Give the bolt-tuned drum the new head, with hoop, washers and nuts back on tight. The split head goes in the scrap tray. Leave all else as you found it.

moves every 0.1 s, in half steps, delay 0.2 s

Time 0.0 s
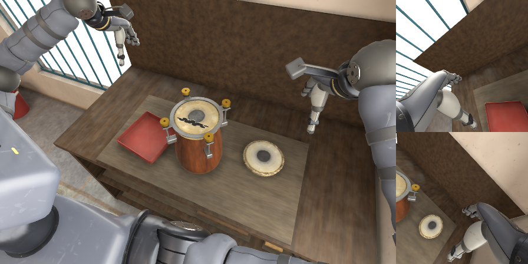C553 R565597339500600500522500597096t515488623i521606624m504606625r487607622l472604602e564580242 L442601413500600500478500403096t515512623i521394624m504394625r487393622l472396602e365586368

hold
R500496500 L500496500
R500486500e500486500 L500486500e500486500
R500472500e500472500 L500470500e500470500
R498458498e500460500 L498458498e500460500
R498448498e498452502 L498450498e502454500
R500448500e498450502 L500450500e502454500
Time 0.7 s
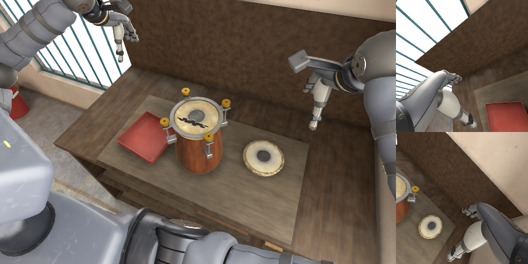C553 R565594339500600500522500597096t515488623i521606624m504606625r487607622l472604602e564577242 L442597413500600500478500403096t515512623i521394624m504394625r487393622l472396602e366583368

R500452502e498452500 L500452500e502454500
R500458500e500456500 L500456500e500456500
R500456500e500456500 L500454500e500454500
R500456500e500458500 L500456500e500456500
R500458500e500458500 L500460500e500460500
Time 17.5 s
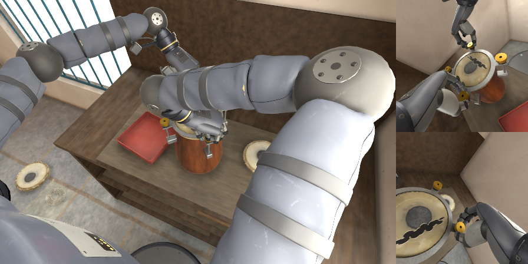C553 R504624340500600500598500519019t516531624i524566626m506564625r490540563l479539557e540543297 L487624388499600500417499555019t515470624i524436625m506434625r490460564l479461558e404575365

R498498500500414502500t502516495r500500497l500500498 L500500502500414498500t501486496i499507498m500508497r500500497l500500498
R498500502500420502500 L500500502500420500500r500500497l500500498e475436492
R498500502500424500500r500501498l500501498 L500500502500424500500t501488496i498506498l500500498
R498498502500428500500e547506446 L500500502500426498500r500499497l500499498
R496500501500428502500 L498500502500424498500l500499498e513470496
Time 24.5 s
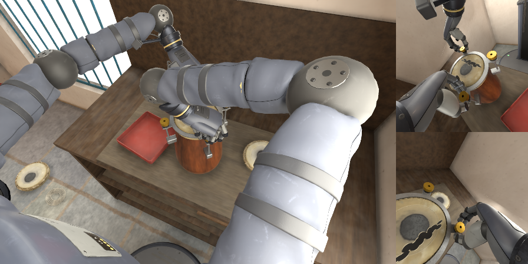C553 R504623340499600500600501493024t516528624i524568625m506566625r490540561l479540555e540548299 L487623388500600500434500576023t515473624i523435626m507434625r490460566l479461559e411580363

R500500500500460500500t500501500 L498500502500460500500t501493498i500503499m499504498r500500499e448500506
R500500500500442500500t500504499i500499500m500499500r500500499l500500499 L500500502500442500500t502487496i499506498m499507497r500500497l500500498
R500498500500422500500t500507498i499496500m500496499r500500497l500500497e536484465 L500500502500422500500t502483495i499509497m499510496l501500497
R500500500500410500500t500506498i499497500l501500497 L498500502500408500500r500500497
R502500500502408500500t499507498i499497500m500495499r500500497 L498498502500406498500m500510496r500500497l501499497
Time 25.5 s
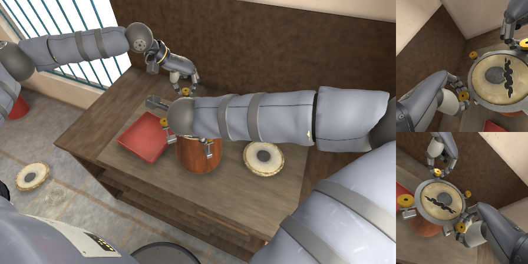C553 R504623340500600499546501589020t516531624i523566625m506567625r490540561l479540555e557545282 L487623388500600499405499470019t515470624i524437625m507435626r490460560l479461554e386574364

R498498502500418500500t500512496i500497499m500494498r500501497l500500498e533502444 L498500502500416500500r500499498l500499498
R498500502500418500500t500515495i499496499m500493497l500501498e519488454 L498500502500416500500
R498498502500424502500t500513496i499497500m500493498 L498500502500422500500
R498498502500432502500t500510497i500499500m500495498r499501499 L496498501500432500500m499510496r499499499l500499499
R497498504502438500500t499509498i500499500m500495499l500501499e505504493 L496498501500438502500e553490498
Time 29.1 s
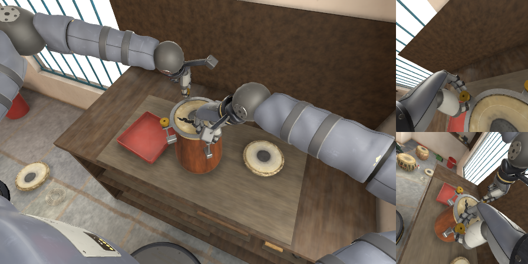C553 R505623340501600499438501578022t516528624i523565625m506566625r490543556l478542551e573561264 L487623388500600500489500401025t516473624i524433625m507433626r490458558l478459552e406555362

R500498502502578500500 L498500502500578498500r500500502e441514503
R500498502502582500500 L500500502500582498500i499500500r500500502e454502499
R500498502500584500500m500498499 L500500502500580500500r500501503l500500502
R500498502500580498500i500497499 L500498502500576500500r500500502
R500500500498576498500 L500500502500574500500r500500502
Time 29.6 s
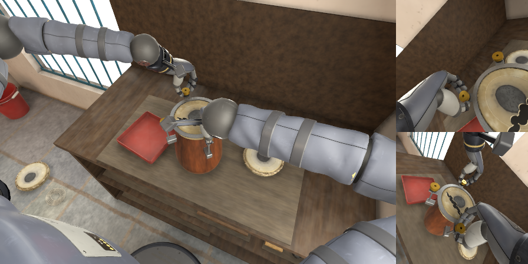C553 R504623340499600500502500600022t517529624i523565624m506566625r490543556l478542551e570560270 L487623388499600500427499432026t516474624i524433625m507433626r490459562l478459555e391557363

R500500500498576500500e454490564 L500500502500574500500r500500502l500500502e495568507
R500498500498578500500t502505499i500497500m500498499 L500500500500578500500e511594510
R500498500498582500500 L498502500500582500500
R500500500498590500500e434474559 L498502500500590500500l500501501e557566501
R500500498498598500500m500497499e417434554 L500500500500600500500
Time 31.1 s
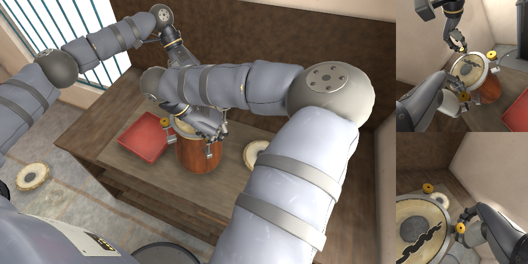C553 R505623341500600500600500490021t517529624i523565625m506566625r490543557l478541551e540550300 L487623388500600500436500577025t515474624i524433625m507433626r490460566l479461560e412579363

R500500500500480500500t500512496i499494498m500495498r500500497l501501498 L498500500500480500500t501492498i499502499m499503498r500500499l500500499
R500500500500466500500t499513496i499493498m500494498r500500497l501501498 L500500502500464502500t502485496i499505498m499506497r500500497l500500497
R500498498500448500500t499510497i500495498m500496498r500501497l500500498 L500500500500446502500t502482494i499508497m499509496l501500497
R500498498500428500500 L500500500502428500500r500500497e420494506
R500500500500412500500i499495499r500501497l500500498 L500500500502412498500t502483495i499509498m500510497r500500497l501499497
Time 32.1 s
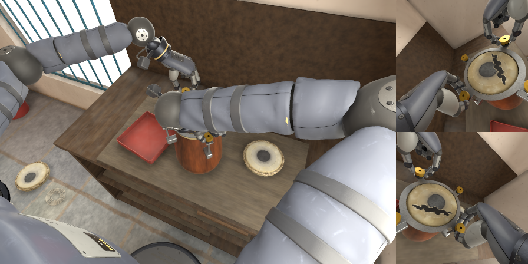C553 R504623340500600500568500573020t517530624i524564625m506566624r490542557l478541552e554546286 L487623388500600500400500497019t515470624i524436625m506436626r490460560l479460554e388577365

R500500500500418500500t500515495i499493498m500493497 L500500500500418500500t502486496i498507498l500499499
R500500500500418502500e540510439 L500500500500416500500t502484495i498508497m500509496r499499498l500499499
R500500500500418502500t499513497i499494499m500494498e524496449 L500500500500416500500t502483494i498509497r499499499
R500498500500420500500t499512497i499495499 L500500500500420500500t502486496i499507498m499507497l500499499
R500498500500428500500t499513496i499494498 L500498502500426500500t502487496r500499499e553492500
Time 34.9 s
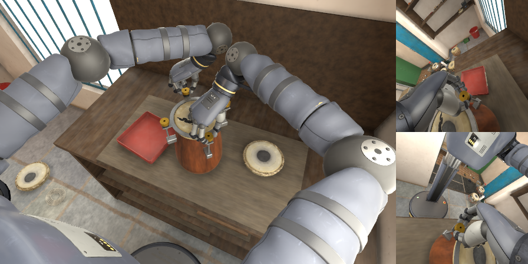C553 R505623341500600500418500443019t519530624i523564625m505564624r490543556l478542551e559574289 L487623388501600500598499483020t515471624i524436625m506436626r490457556l478458551e440566352

Rm501494498 Lm500505498
R496498499500502498500t498507498i500497499m500497499 L498500500500502500500t500494499i499503499m500502499
R496500499500504498500t501500500i500501500m499500500 L498500500500504500500t500501500i500499500m500499500
R496500499500510500500t501499500i500502500m499501500 L498498500500510500500t500502500i500498500m500498500
R498500500498518500500t500499500i500502500m500502500 L498500502500518500500t500503500i500497500m500497500
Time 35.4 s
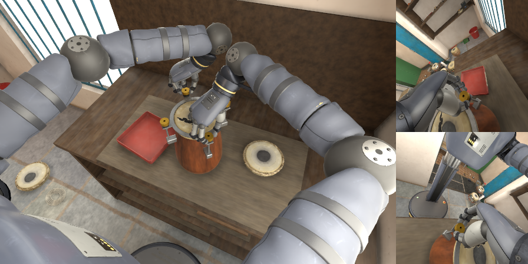C553 R505623340500600501417500444020t519530624i523564625m506565625r490543556l478542551e559574289 L487623388500600500598500482020t515472625i524436625m506436625r490457556l478458551e440566352

R498500500498532498500 L498500502500534500500e473500516
R498500500500550498500 L498500500500552500500i500499500
R500500498500574498500m500499500 L498500500500572500500
R500500498500594500500 L498498500500592500500e429468528
R499498496500604500500 L496498497500604500500
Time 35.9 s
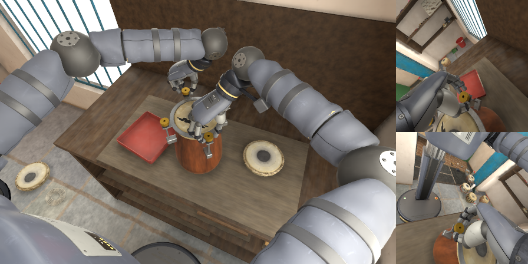C553 R505623341501600500404501472025t519527625i523566625m505567625r490543556l478542551e563574284 L487623389500600500588499452027t515475625i524433625m506433626r490457556l478458551e434565355

R498498498502606500500e537466429 L496498497500606500500t500499499e409472525
R498498500502598500500e525448441 L496498497500598500500t500499500
R498498500500584502500 L498500500500584500500r500501501l500500501
R498500500500576502500 L500500500500576498500r500501502e434492510
R500500502500574500500 L500500500500572498500t500499500r500502503l500500503
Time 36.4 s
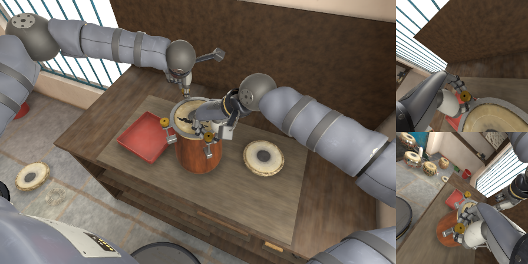C553 R505623340501600500419501558024t519527625i523566625m505566625r490543556l478542551e573568267 L487623388500600500516500401027t515475624i524433625m506433626r490457556l478458551e413558362

R498500500500574500500e498492502 L500500500500572500500r500502506l501502505
R498500500500574500500 L498500500500572500500l501502505
R500500500500578500500 L500500500498576500500r500500504l501502503
R502498502500582500500m500498499 L500500500498582500500e447516502
R500498502500586500500 L500500502500584500500r500500501l500500501
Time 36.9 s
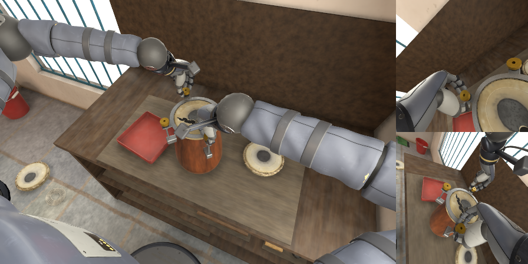C553 R504623340500600499473501596024t519528625i523566625m505566625r490543556l478542551e573562265 L487623388500600500451500413026t515474625i524433625m506433626r490460563l479460557e396559363

R500500502500584500500 L498500502500582498500
R500502500500580500500 L498500500500578498500
R500500500500578498500 L500500500500576500500
R500500500500580498500e449494567 L502500500500580500500e513564506
R500500500498582500500e444492564 L500500500500584500500i499501500e530584505
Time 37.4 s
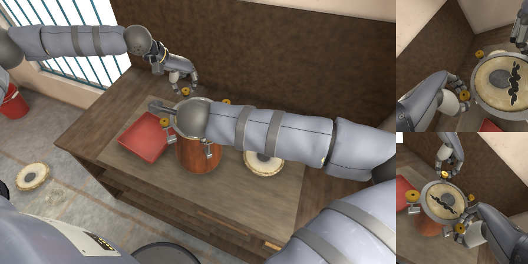C553 R505623341499600500545500589024t519527625i523566625m505565624r490543556l478542551e566561278 L487623388500600500405500468027t515474625i524432625m506433626r490460564l479461558e386564364

R498502500498588502500e434466561 L498502500500590500500e548576503
R498502500498598500500e421436557 L498502500500598500500r500500501
R500498500498598500500e420434546 L498502498500598500500i500501500
R500496498500590500500m500499500e440468535 L498500498502590500500
R500498498500566500500i500499500e460488524 L500498498502568500500
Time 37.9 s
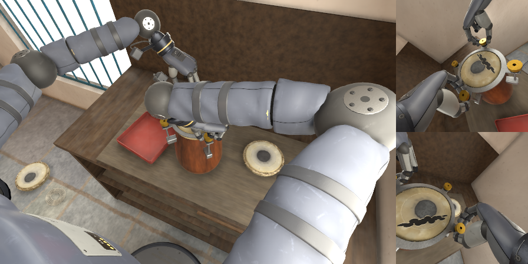C553 R505623341499600500596500528024t519527625i523566625m505566624r490543556l478542551e550554294 L487623389500600499412500547027t515474625i523432626m506432626r490460564l479461558e396580365

R500500498500532500500 L502498500500534500500
R500500500 L500500500m501501499
Ll500500501
R498500500500500500500
hold
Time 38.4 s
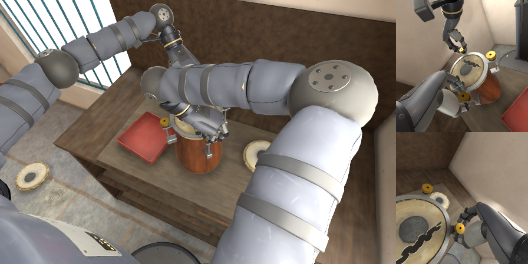C553 R505623340500600500599500490023t519527625i523565625m505565624r490543556l478542551e540549299 L487623388500600500437500578026t515474625i523433626m506433625r490460565l479461558e412580363

Lm499501500
hold
Rt496500500i500498501m501499501r500497510l501497509 Lt500496500i500504500m499500500r500500501l501500501
R500500500500498500500i500496500m501497501 L498500500500498500500t500494500i500506500
R500500500500494500500t497504499i500499500m501500500 L500500500502494500500i500506500
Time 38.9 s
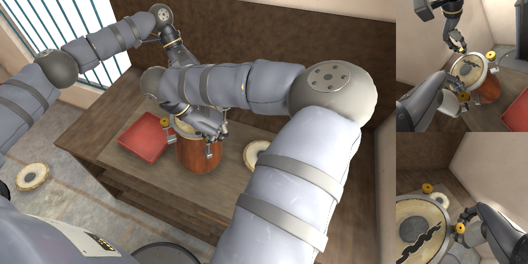C553 R505623340500600500599501490023t519528625i524566625m505565624r490543556l478542551e540549299 L487623388500600500437500577026t515474625i523433626m506432625r490460565l478461559e412580363

R500500500500486500500t500511497i499497498m500498498r500501500l500500501 L500500500502486500500t500499500i500502500
R498500500500478500500t501518495i499495498m500495497r500500497l501500497 L500500502500478500500t500493498i499504498m500503499r500500499l500500499
R500500500500462500500t501517495i499493498m499493498r500500497 L500500502500462500500t501486495i499507497m500506498r500500497l500500497
R502498500500444500500i499492498m499493498r500500497l501501497 L500500500500444500500t502484495i498509497m500508498
R502498500500424500500r500500497l501500498e536482465 L500500500500424500500i498510497r500500497l501500497
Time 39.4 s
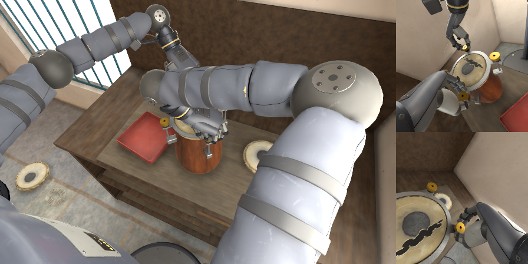C553 R504623340500600500600500503020t517530624i523565625m506565624r490540563l479539557e541549299 L487623388499600500427499569021t515470625i524436626m506432625r490460565l479461559e408580364

R500500500500410500500m500493497l500500498 L500500502500408500500t502487496r500500497l501500498
R500498500500408500500t500516495r500500497l500500498 L500498502500406498500t502485495m500507497l501500498e425478499
R502498500500412500500 L499498504500410498500r500500497l500500498
R500500500500414500500r500501497l500501498e556502436 L499500504500414500500l500500498
R500500500500416500500 L499500504500416500500t501487496m500506498r500499497l500500498
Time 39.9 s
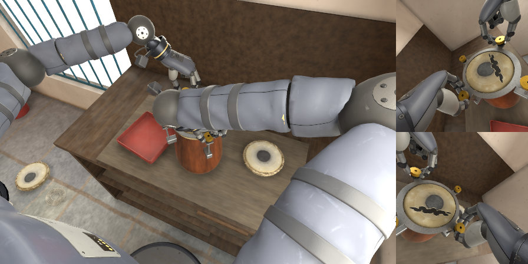C553 R505623340500600499572501569019t517530624i523564625m506564625r490540559l479540554e552546289 L487623388499600500400499502019t516469624i524436626m506433625r490460561l479461555e390579365

R500498500500416500500 L497498504500416500500t501485495l500499498
R500498502500416502500r499501499l500501499e544512434 L497498504500414500500
R500500502500416502500e533500440 L497500504502414500500i498511497m500507498r499499498l500499499
R500500500500418500500e521492453 L497498506502414502500
R498500502500424500500t501516495r500502499l500501499 L497498506500422502500
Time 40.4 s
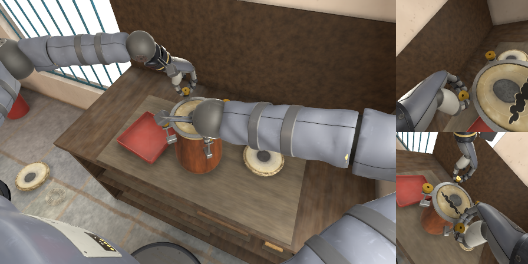C553 R505623340500600499503501600019t517530624i523564625m506564624r490541557l478541552e565548272 L487623388500600499427500432019t516469624i524436626m506434625r491459558l479460552e387572364

R498500502500432502500 L495500505500430500500t499485496r500498499l500499499
R498498502500436502500 L495500503500434500500
R498498502500436500500e516550498 L495498503500434502500
R496498501502432500500e522584503 L493500503500430502500
R498498502502428500500e516598513 L493500503500428502500
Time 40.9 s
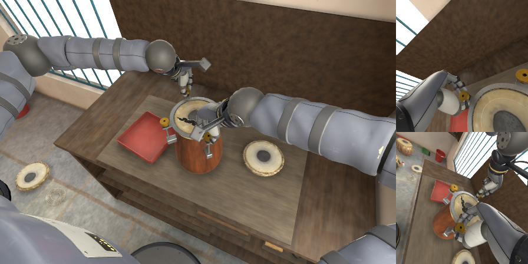C553 R505623340500600499442501581019t518530624i523564625m506564624r490543556l478542551e569549265 L488623388501600500484500401019t516470624i524437626m506435625r490457556l478458551e400571365

R498500502500418500500e501600531 L494500501498420502500t500483494i498508497m500504498
R496500501500404498500e484584550 L492500501498406502500e586484479
R496498499500394500500 L492502501498394502500e596454468
R496498499500390500500 L492500501497388504500e599452459
R494498499500394500500 L492498499498394502500e590470457
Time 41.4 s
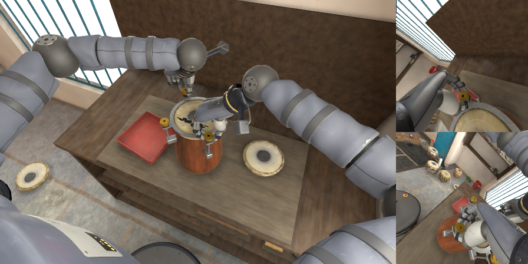C553 R505623341501600500402501520019t518530624i523565625m506564624r490543556l478542551e571572271 L488623388501600500555499417019t516470624i524437625m506435624r490457556l478458551e418570362

R494498499500408498500 L494498499500408500500e574498463
R494498497500432498500 L494498497500432500500
R494498497500466498500 L492498497498466502500
L495498495498490502500
L495498495
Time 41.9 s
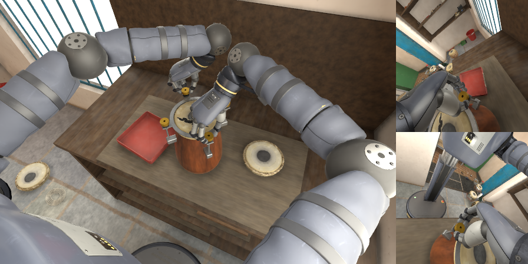C553 R505623341499600500417500445019t518530624i523564625m506564624r490543556l478542551e560575288 L487623389501600501598499480019t514470624i524438625m506435624r490457556l478458551e438565353

Rt498516495
Rt499509498i500496499m500497499 Lt501490497i499504499m500503499
R496498497500504498500t500501500i500499500m500499500 L494498497498504500500t500499500i500501500m500501500
R496498497500510498500t500499500i500502500m500501500 L494498497498510500500t500501500i500499500m500498500
R496498497500518498500t500499500m500502500 L495498495498516500500t500501500i500498500
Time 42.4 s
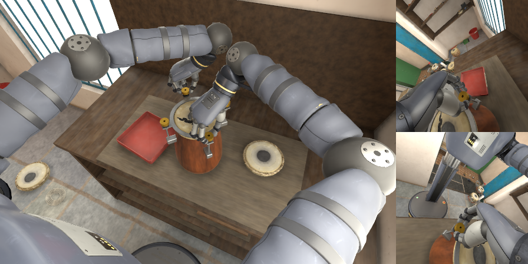C553 R505623341500600500417500444020t518529624i524564625m506564624r490543556l478542551e559575289 L487623389500600501598500482020t515471624i524438625m506435624r490457556l478458551e440566352

R496500497500530498500 L497500495498530500500m500498500
R498500498500546500500m500501500 L498500498498548500500m500501500
R500500498500568500500t501502499e538496449 L500500498498568500500m500502500
R500500498500590500500 L500500498500590500500e436466525
R498500498500604500500t501502499 L499500496500604500500t498497499
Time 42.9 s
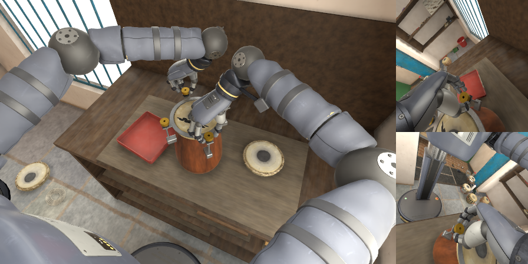C553 R505623341500600500405500470025t518526625i523566625m506566625r490543556l478542551e563576284 L487623389500600500589500454025t516475625i524436625m505433624r490457556l478458551e434563355

R498498500500606500500e537472429 L498498498498606500500e415468523
R498498500502600500500t501502500e525454443 L498498500498602500500t498497499
R498498502502590500500t500501500 L498500500500590500500
R498500500500580500500m500499500 L498502500500580500500
R498500500500576502500 L500502502500576500500
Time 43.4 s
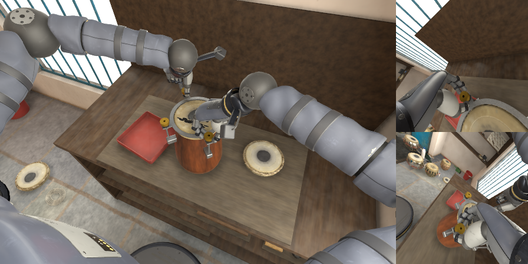C553 R505623340501600500417501556024t518527624i523566625m506566625r490543556l478542551e573569267 L487623388500600500519500402024t514474624i524435625m505435624r490457556l478458551e415555361

R498500500500576500500e498488500 L500500502500576500500t500498500e434504506
R500500500500576500500 L500500500498576500500
R500498502500578500500t500499500 L500500500498576500500
R502498502500582500500 L500500502498580498500t500498500e449504500
R502500502500584500500 L500500502500582498500
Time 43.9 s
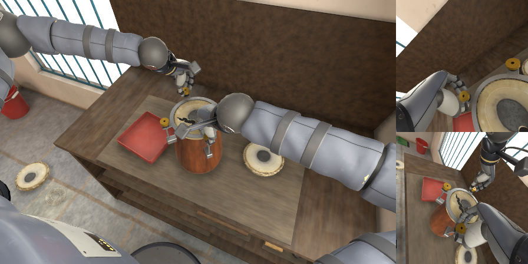C553 R504623340500600499473501596024t518528624i523566625m506567625r490543556l478542551e573563265 L487623388499600500450499413023t514473624i524435625m505435624r490457556l478458551e397556363

R500500500500582500500m500498499 L500498502500580498500
R498500500500578500500t500501500 L500500500498576500500
R498500500500574500500 L500500502500574500500i500502499
R500502500498578500500e452492565 L502500500500578498500t500499499e501574506
R500502498498582500500 L500500500500582498500
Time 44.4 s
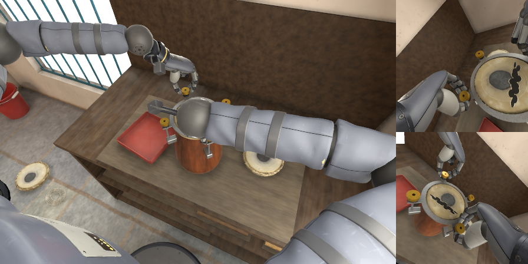C553 R505622341499600500544500590024t518527624i523566625m506566625r490543556l478542551e566562278 L487623388499600499406499467023t514472624i524435625m505434624r490457556l478458551e387561363

R498500500498586500500m500498499e438474561 L498502502500586500500e546586505
R498500500498594500500e424440557 L500500502500596502500
R500500500498598498500e416418548 L498504500500600502500i499501500
R500498498500592498500e426436535 L500498498502592498500
R498498498502574500500 L499498496500574498500
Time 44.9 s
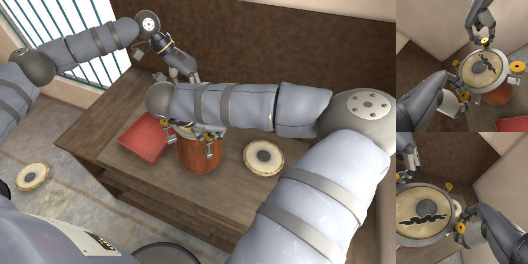C553 R505623341499600500595501532024t518528624i524567625m506566624r490543556l478542551e551556294 L487623389499600499410499544023t515472623i524434625m505435624r490457556l478458551e396579365

R500498500500540500500 L500498498500540500500t500499500i500502500
hold
hold
Rm500500501 L498500500502500500500t500498500
hold
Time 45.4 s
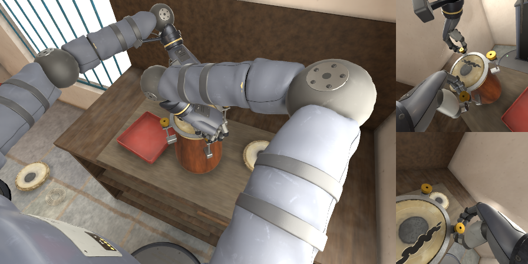C553 R505623341500600500599500489024t518527624i523566625m506565624r490543556l478542551e540549300 L487623388500600500437500578023t514473624i524435625m505435624r490457556l478458551e412579363

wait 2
Lt500498500
L500500500
Li500502499
Rm500500499
hold
Rt501501500
Rt497499500m500501501r500498505l501498504 Lt501499500i500499500m501500501r500502505l500502504
R500500500500498500500i500496500m501498501r500497510l501497509 L502500500500498500500t501500500m501503501r500503510l501503509
R500500500500496500500 L502500500500496500500i500499500
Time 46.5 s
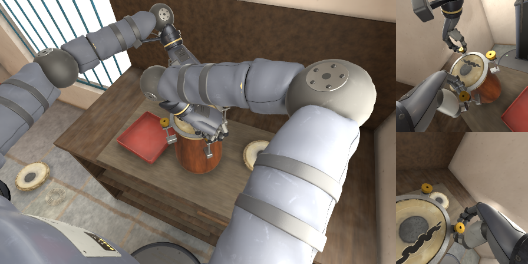C553 R505623341500600500599500489024t518527624i524567625m506565624r490543556l478542551e540549299 L487623388500600500437500578022t514472624i524435625m505435624r490457556l478458551e412579363

R500500498500488500500i500501500m500496500 L500500500500488500500i500499500m500505500
R498500500500480500500t500504499i500499499m500499499e505488493 L498500500500480500500t500496499i499500500m500501499
R498500500500466500500t500511498i499496499m500497499r500500498l500500498 L498500500500466500500t501491498i499502500m500502498r500500498l500499498
R498500500500448500500t501514497i499493499m500496498r500500497l501500497 L498500500500448500500r500500497l501500497
R498498500502428500500t500510498i499494499 L498500500500428500500i500503500m500503499l501500497
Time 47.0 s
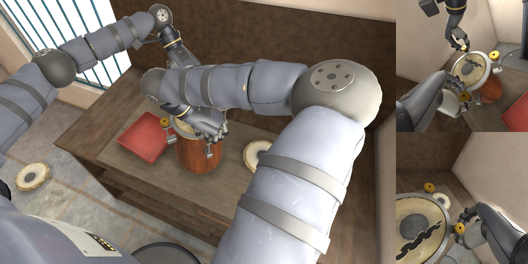C553 R505623340500600500600500498023t515527624i524566625m506563625r490540566l479539560e541548299 L488623388500600500431499572023t515473624i524434625m506437626r490460566l479461560e410579364

R500498500502412500500i499493498m500494498r500500497l501501497e547486455 L500500498500412500500t502491498i500504499m499505498r500500497l501500497e415490503
R500498500500408502500t501510498i499492498r500500497 L500500498500406498500t502489497m499506498r500500497
R498498500500412500500t501509497i499493498l500500498e555494444 L500500498500412498500t502487497i499505499l500500498
R498500500500416500500t501510497r500501497l500500498 L500500498498418498500t503484496i499506499m500507498r500500497l500500498
R498500500500418500500t502512497i499492498l500500498 L500498498498418500500i499506498l500499498
